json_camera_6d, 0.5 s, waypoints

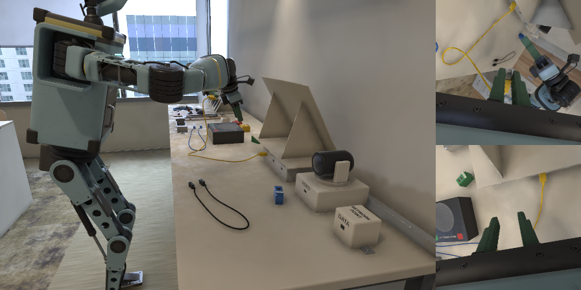R 85 -117 1108, 30 78 55, 23 50 -84, 32. L -12 -220 1233, 25 74 -62, 38 -67 -64, 12. Base. Camera 417, -1 -95 -31
{"right": {"position": [0.085, -0.117, 1.108], "rotation": [0.927, -0.374, 0.028, 0.226, 0.497, -0.838], "gripper": 0.032}, "left": {"position": [-0.012, -0.220, 1.233], "rotation": [0.892, 0.075, 0.445, 0.377, -0.668, -0.642], "gripper": 0.012}, "base": [0.000, 0.000, 0.000]}

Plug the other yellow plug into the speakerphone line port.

{"right": {"position": [0.020, -0.180, 1.141], "rotation": [0.942, -0.331, 0.046, 0.287, 0.732, -0.618], "gripper": 0.032}, "left": {"position": [0.050, -0.146, 1.236], "rotation": [0.905, 0.018, 0.425, 0.327, -0.669, -0.668], "gripper": 0.000}, "base": [0.000, 0.000, 0.000]}
